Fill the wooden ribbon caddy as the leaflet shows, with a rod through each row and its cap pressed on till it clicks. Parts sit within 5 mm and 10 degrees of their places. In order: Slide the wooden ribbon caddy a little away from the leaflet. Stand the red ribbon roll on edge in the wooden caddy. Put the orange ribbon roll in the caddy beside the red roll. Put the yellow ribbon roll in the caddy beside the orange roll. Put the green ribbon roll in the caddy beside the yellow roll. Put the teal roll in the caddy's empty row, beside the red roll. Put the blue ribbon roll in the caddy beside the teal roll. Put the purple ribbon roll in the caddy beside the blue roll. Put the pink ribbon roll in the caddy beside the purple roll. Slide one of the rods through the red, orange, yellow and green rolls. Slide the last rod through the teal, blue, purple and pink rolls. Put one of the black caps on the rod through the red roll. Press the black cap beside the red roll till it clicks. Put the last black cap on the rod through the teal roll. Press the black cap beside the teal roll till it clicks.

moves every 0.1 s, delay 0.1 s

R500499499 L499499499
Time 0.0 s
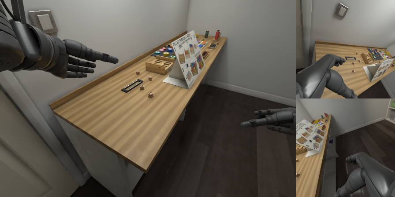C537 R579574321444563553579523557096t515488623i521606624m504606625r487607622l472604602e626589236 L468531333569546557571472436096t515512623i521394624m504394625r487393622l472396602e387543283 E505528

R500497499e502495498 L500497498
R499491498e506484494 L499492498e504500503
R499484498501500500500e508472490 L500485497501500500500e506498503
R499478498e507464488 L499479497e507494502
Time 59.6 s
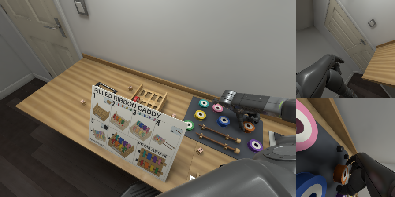C550 R631658336535573441586500551043t515507624i515587625m507543574r490540566l478539560e618573295 L344581291480582553528557423072t515512623i515395624m506456574r490460566l478461560e387601191 E480550

R500504500i500495500
Rt500504500i500495500
R500500500t500504500i500495500
Ri500499500
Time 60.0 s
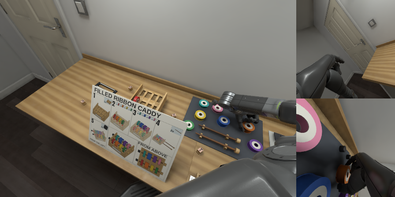C550 R632659336535573441586500551036t515512624i515581625m507543574r490540566l478539560e617573295 L344581291480582553528557423072t515512623i515395624m506456574r490460566l478461560e387601191 E480550

Ri500496500
Rt501508499i501491499m500500498r500500498l501500498
Rt501514498i501485498m500500497r500500497
Ri501485498m500500497l501501497
R499495500t501516498i502484498m500500497r500500497
R498482501501500501500i502483498m500500497r500500497l501500497
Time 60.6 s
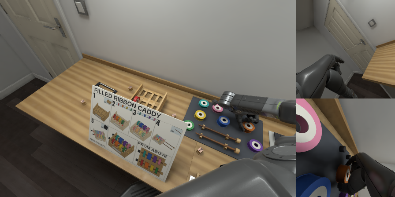C550 R631659336535573441586500551033t515513624i515579625m507543570r490540563l479540557e617573295 L344581291480582553528557423072t515512623i515395624m506456574r490460566l478461560e387601191 E480550

R490469503504499505500m500500497l500500498
R471463509509497512500i501484498m500500497r500500497l500500498
R450465513513495517500m500500497l500500498
R436471517514495518500
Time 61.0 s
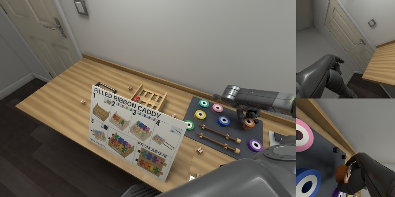C550 R622648339527583450584506554033t515513624i515579625m507543566r490540559l479540554e622563292 L344581291480582553528557423072t515512623i515395624m506456574r490460566l478461560e387601191 E480550

R431476518513495518500m500500497r500501497l500501498
R429481519512495517500
R429482519511495517500
R429483519511495516500m500501499r500501499l500501499
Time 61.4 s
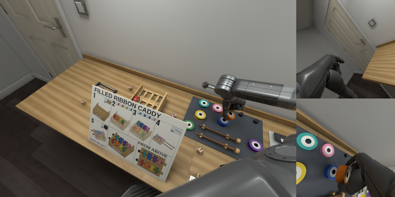C550 R596640346510593466578514561033t515513624i515579625m507543564r490541557l478541552e621563293 L344581291480582553528557423072t515512623i515395624m506456574r490460566l478461560e387601191 E480550

R428484519511495516500
R429485517511495515500e486515517
R429486516511496515500t500516498m500501500r500502499
R428486516511496516500
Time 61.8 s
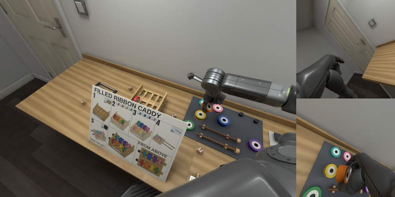C550 R568634353493598480570519568033t515513624i515579625m507544563r490542556l478541551e616569299 L344581291480582553528557423072t515512623i515395624m506456574r490460566l478461560e387601191 E480550

R427489516511495516500
R427491516511495516500
R427493515511495516500
R427496514511496516500
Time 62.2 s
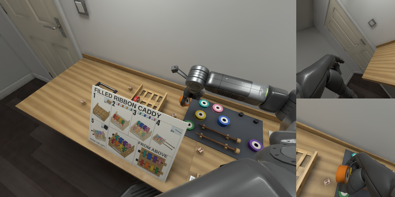C550 R541631359474596492562523575033t515513624i515579625m507545563r490543556l478541551e607578306 L344581291480582553529557423072t515512623i515395624m506456574r490460566l478461560e387601191 E480550

R427500513511496515500e465526518
R428505512511496515500
R428510513511496515500
R430518512511497516500
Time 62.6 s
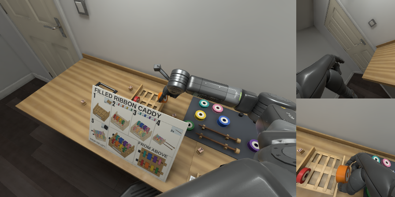C550 R513632364456590503553523582033t515513624i515579625m507545563r490543556l478541551e593589312 L344581291480582553529557423072t515512623i515395624m506456574r490460566l478461560e387601191 E480550

R438525511511497515500
R453530508510498513500e474527495
R471527506508498510500
R487518503
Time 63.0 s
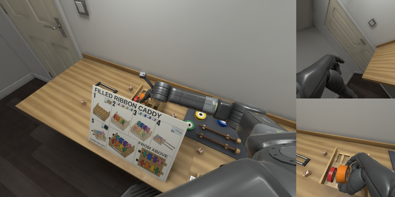C550 R492641368441580512547521586033t514513624i515579625m507545563r490543556l478541551e583599311 L344582291480582553529557423072t515512623i515395624m506456574r490460566l478461560e388601191 E480550

hold
hold
hold
hold
hold
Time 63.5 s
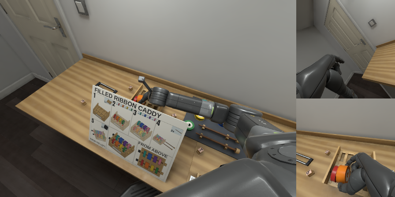C550 R491643369440579513546520586033t514513624i515579625m507545563r490543556l478541551e582600310 L344581291480582553529557423072t515512623i515395624m506456574r490460566l478461560e388601191 E480550

Rt502516498
R503500500
hold
hold
hold
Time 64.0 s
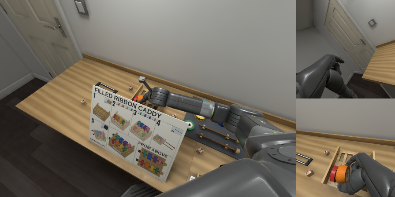C550 R492643369440579513546521586034t515513624i515579625m507545563r490543556l478541551e582600310 L344581291480582553529557423072t515512623i515395624m506456574r490460566l478461560e388601191 E480550

R501499501
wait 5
R501503500500501501500
R500507500
R500510500501501501500
R499509500501501500500
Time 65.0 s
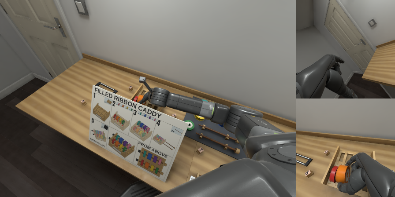C550 R492645369440578514547521586034t515513624i515579625m507545563r490543556l478541551e582601309 L344581291480582553529557423072t515512623i515395624m506456574r490460566l478461560e387601191 E480550

R498506501
R497503502
R498502502502500500500
R500504500504500499500
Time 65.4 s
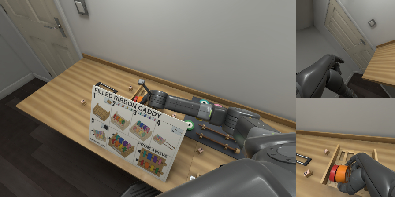C550 R491647369440578515547520586034t515513624i515579625m507545563r490543556l478541551e580602309 L344581291480582553529557423072t515512623i515395624m506456574r490460566l478461560e388601191 E480550

R503506498509499500500
R504505497513499501500
R505505496515499503500
R505504496515499503500e509507486
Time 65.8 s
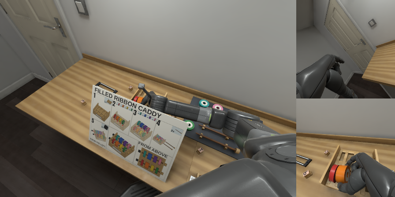C550 R491649369440576524546509588034t515513624i515579625m507545563r490543556l478541551e582605305 L344581291480582553529557423072t515512623i515395624m506456574r490460566l478461560e388601191 E480550

R504503497511499502500
hold
hold
hold
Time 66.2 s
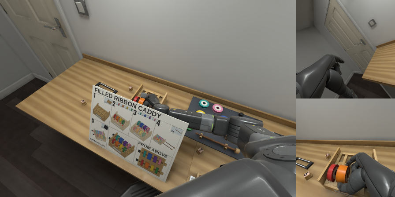C550 R492650368437571532545500589034t515513624i515579625m507545563r490543556l478541551e584606303 L344581291480582553529557423072t515512623i515395624m506456574r490460566l478461560e388601191 E480550

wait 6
Rt500511499i501489499
Rt500503500i500497500
Rt500499500i500501500
Rt500499500i500501500
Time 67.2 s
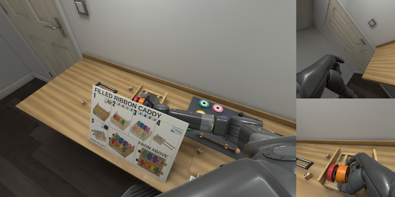C550 R492650368438571532545500589036t515512624i515580626m507545563r490543556l478541551e584606303 L344582291480582553529557423072t515512623i515395624m506456574r490460566l478461560e388601191 E480550

Rt500498500i500501500
Rt500498500i500502500
Rt500495500i500505500m500499502r500499502l500500501
Rt500496500m500499506r500498504
Rt500498500r500496505l501498505
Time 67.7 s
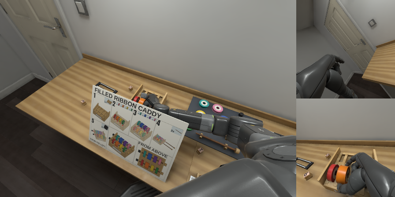C550 R492650368438571532545500589041t515508624i515584626m507544564r490543557l478541552e584606303 L344582291480582553529557423072t515512623i515395624m506456574r490460566l478461560e388601191 E480550

Rm500500506r500498506l501499503
Rt500501500m499500506r500500504l501497504
R501499500r500501503l501498503
R501496501498500501500m500500503r500500502
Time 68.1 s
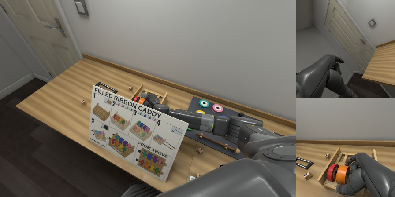C550 R492650368438571532545500589043t515507624i515586626m506544572r490540563l479539556e584606303 L344582291480582553529557423072t515512623i515395624m506456574r490460566l478461560e388601191 E480550

R502485501491500505500r500500502
R505473504487498506500r500500502l500501501
R513463509493491499500
R524462514505483490500t500499500i500501500l500501501
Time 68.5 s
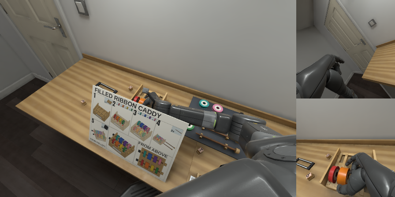C550 R493644369434571524544512589042t515508624i515586626m506544574r490540566l479538558e588601306 L344582291480582553529557423072t515512623i515395624m506456574r490460566l478461560e388601191 E480550

R537468520517478481500e536459508
R546478523523478477500i500501500l500500501
R553486524525480473500t500499500
R554493520526482472500
